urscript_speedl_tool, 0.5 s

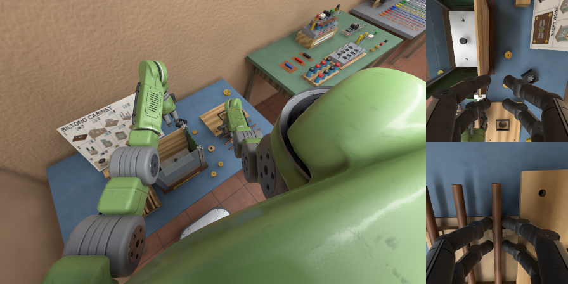R 102 903 548, 0 100 -1, -57 0 82, 11, tips 18 -13 147, 18 14 146, -18 13 147, -18 -13 147. L -196 627 454, 0 100 0, -55 0 83, 16, tips 19 16 146, 18 -16 147, -18 -16 147, -18 16 147. Base. Camera 1670, 0 88 47, 100 0 0

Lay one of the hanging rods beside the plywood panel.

speedl(in_tool([-0.001, 0.000, 0.001, 0.00, 0.00, 0.00]), a=5) # right
rq_move(255) # right
set_thumb([0.000, 0.015, -0.007]) # right
set_index([0.000, -0.020, -0.009]) # right
set_middle([0.000, -0.020, -0.010]) # right
set_ring([0.000, 0.022, -0.011]) # right
speedl(in_tool([0.000, 0.000, 0.000, 0.00, 0.00, 0.00]), a=5) # left
rq_move(223) # left
set_thumb([0.000, 0.000, 0.000]) # left
set_index([0.000, 0.000, 0.000]) # left
set_middle([0.000, 0.000, 0.000]) # left
set_ring([0.000, 0.000, 0.000]) # left
set_base([0.000, 0.000, 0.000])
